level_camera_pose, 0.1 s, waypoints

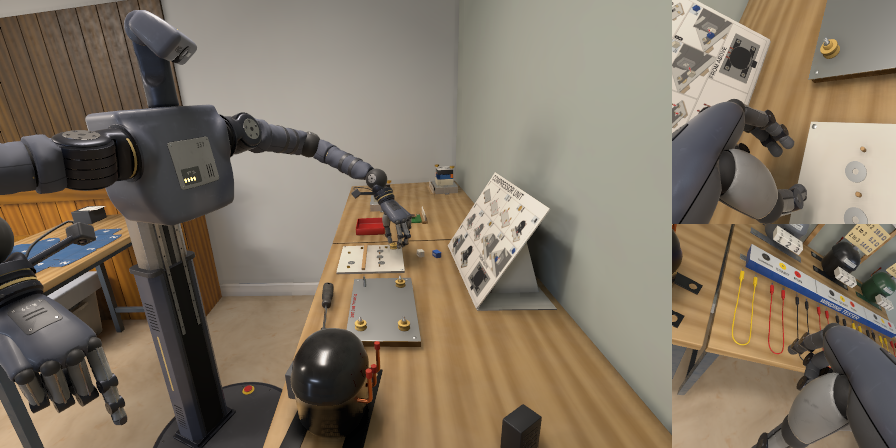R -318 308 341, 0 100 0, 88 0 -48, 72, tips 15 -12 123, 15 105 124, 6 43 74, -10 40 66, -22 39 60. L 159 461 1127, 1 100 0, -52 0 85, 38, tips 15 -21 124, 23 -74 125, 6 -73 125, -10 -40 66, -22 -39 60. Base. Camera 538, -3 32 95, 100 8 0
R420577335500600500588500452072t500500500i500500500m500500500r500500500l500500500 L540615532501600500448500585038t500500500i500500500m500500500r500500500l500500500 B500500500

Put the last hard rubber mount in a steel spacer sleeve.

Rr500500501 L542618552500600500446500584038m499500500
